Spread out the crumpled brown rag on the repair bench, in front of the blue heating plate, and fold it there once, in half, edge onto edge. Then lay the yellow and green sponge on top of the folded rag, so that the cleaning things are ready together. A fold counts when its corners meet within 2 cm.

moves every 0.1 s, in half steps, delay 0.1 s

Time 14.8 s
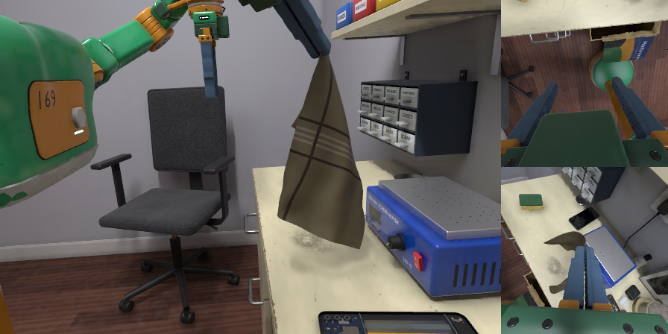C515 R524495363554564554579483441002e473481290 L482511418500600500503500400080e448474449

hold
hold
hold
hold
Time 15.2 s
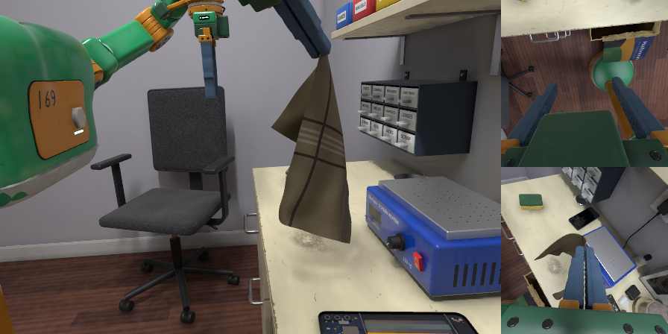C515 R524495363554564554579483441002e473481290 L482511418500600500503500400080e448474449

hold
hold
hold
hold
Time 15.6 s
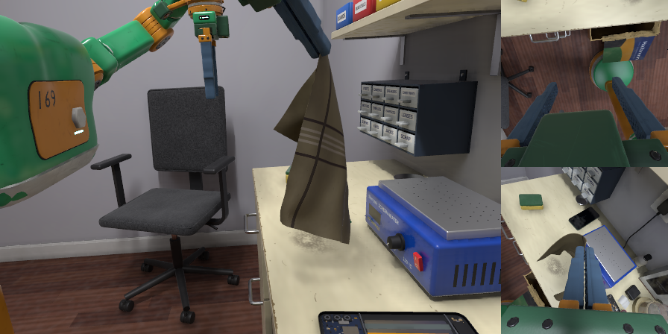C515 R524495363554564554579483441002e473481290 L482511418500600500503500400080e448474449

hold
hold
hold
hold
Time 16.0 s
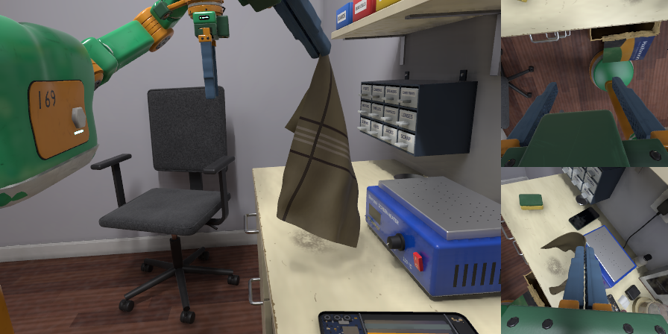C515 R524495363554564554579483441002e473481290 L482511418500600500503500400080e448474449

hold
hold
hold
hold
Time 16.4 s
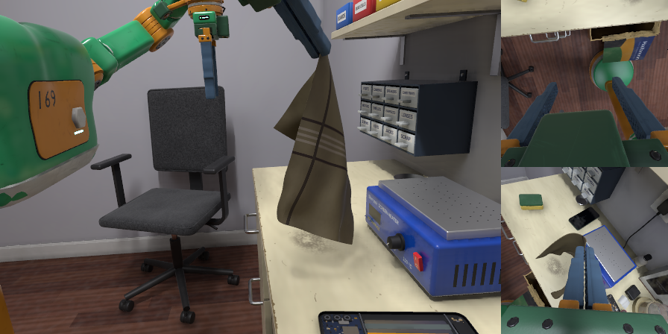C515 R524495363554564554579483441002e473481290 L482511418500600500503500400080e448474449

hold
hold
hold
hold
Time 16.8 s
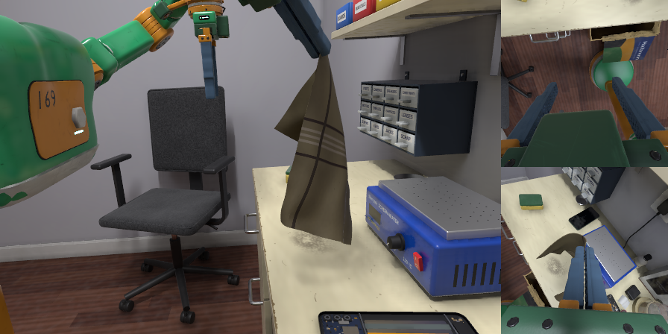C515 R524495363554564554579483441002e473481290 L482511418500600500503500400080e448474449

hold
hold
hold
hold
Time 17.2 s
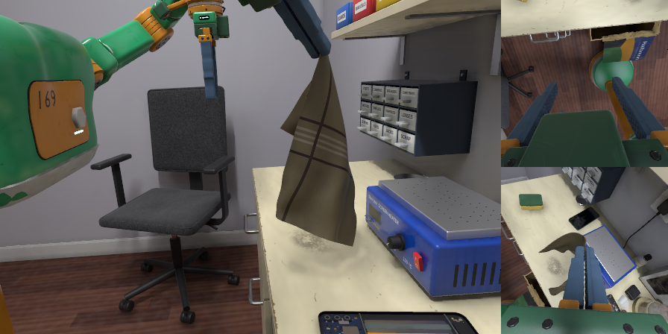C515 R524495363554564554579483441002e473481290 L482511418500600500503500400080e448474449

hold
hold
hold
hold
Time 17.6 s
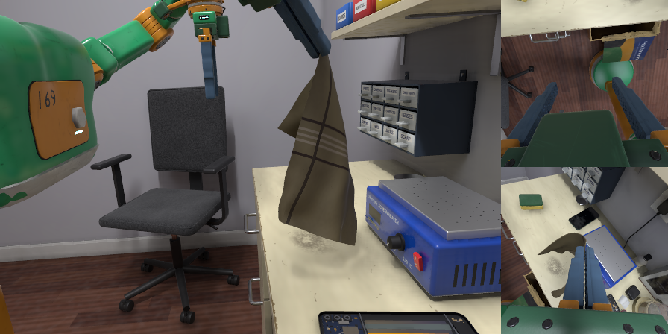C515 R524495363554564554579483441002e473481290 L482511418500600500503500400080e448474449

hold
hold
hold
hold
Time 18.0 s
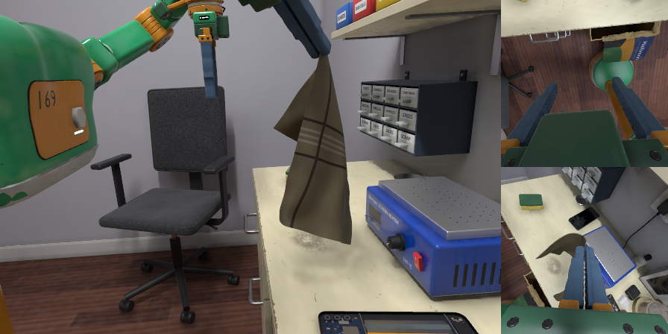C515 R524495363554564554579483441002e473481290 L482511418500600500503500400080e448474449

hold
hold
hold
hold
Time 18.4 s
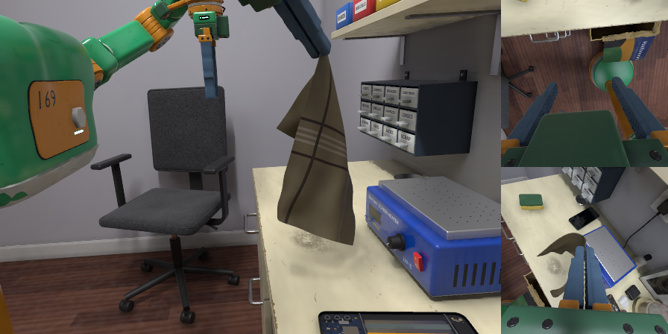C515 R524495363554564554579483441002e473481290 L482511418500600500503500400080e448474449

hold
hold
hold
hold
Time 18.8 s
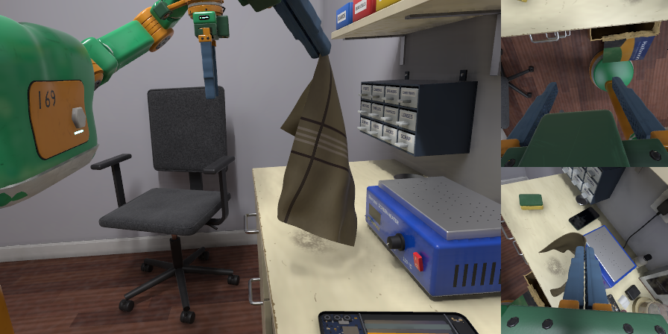C515 R524495363554564554579483441002e473481290 L482511418500600500503500400080e448474449

hold
hold
hold
hold
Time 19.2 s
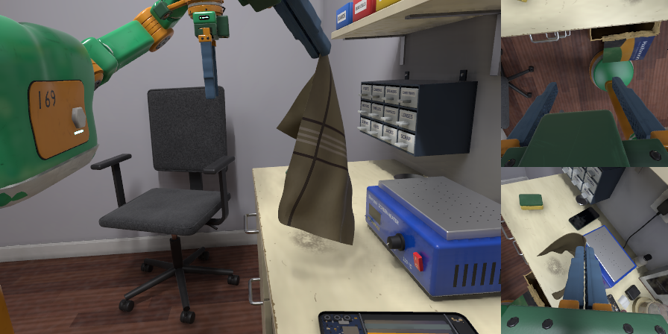C515 R524495363554564554579483441002e473481290 L482511418500600500503500400080e448474449

hold
hold
hold
hold
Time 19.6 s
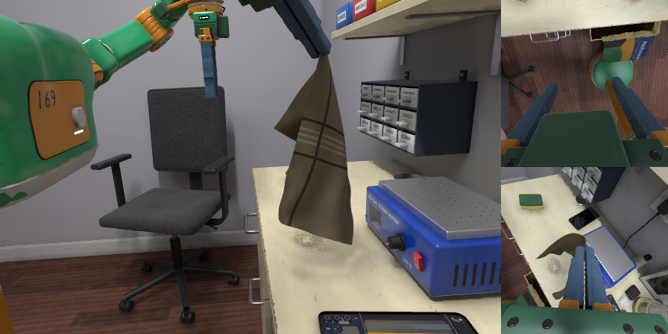C515 R524495363554564554579483441002e473481290 L482511418500600500503500400080e448474449

hold
hold
hold
hold
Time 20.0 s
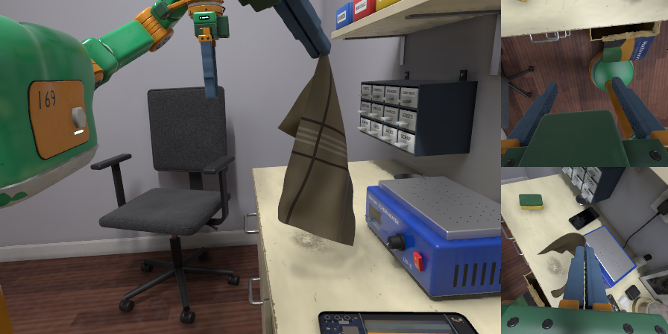C515 R524495363554564554579483441002e473481290 L482511418500600500503500400080e448474449

hold
hold
hold
L503504496499478496500
L507508491499458490500e490492499
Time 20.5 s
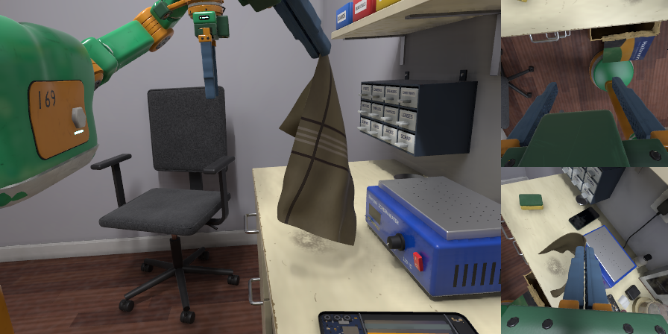C515 R524495363554564554579483441002e473481290 L483511418501600500510499401080e448474449

L509510489498450488500e486492502
L511510489494446487496e490500503
L515512488490446487500e491506507
L514514486488446487494e491506507
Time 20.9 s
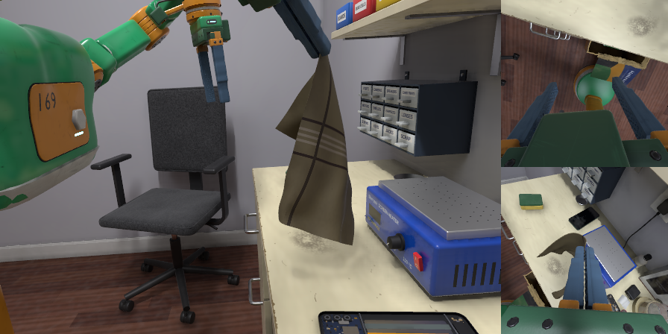C515 R524495363554564554579483441002e473481290 L486514416511599498548493413080e445473450

L514516484484446488504
L516516484480442486490
L516516482474440489494
L516516480471440492500
